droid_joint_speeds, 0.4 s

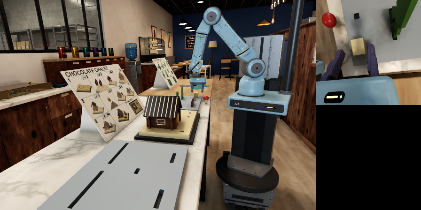R joints 57 34 -20 135 -86 -63 -148, 280 -302 887, 62 22 -76, 35 -94 1, 53. Torso joints 505. Base. Camera 1379 256 1132, -76 -59 -27, -60 80 -5

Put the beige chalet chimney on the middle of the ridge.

[-0.05, 0.09, 0.07, 0.06, 0.19, 0.07, -0.19, 0.26, 0.000, 0.000, 0.000, 0.000]
